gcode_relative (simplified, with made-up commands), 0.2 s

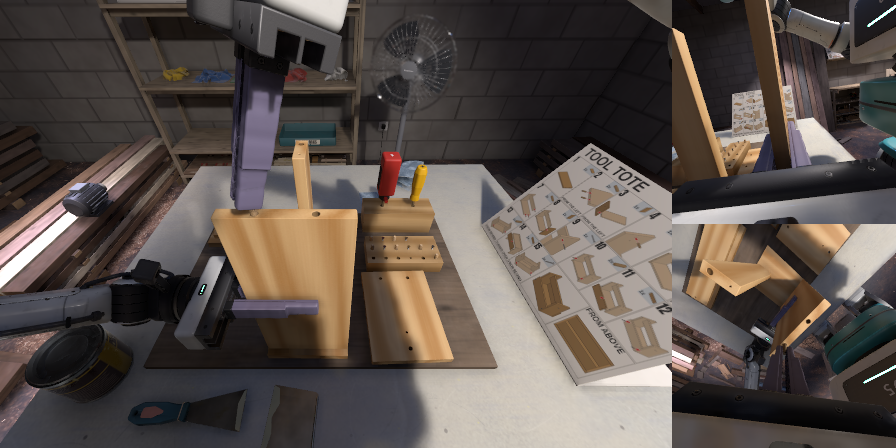R 352 85 385, -16 28 -95, -87 -50 0, 6. L 353 37 191, -1 -100 1, -100 1 0, 15. Base. Head 0 43. Camera 152 0 528, 73 0 -68, 0 -100 0

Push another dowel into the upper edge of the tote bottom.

T1 G91 G1 X0.2 Y0.6 Z-1.1 A0.0 B0.0 C0.0 S0.1
T2 G91 G1 X0.0 Y0.0 Z0.0 A0.0 B0.0 C0.0 S0.0
